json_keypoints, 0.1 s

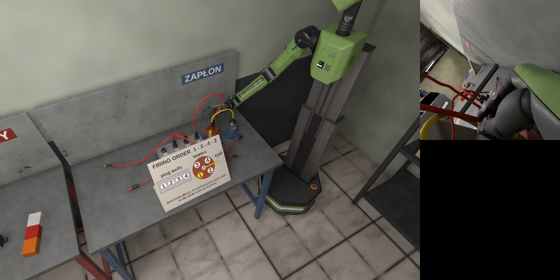R 539 -392 179, 82 56 -7, 56 -83 -1, 3, tips 17 35 126, 25 51 126, 7 54 127, -10 43 55. Base. Camera 1348 534 1348, -43 -51 -75, -76 65 -1
{"arm": {"points": [439.9, -459.5, 187.3, 532.3, -382.6, 179.2, 545.1, -401.3, 179.0], "thumb": [16.8, 34.8, 126.0], "index": [25.2, 50.6, 125.9], "middle": [7.1, 54.4, 126.6], "ring": [-10.5, 42.9, 55.4]}, "base": [0.0, 0.0, 0.000]}

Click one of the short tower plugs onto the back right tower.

{"arm": {"points": [433.2, -458.2, 174.6, 527.0, -383.5, 163.8, 538.1, -400.1, 163.2], "thumb": [20.9, 79.6, 102.1], "index": [16.5, 28.5, 114.8], "middle": [4.1, 32.3, 113.8], "ring": [-10.5, 42.9, 55.3]}}
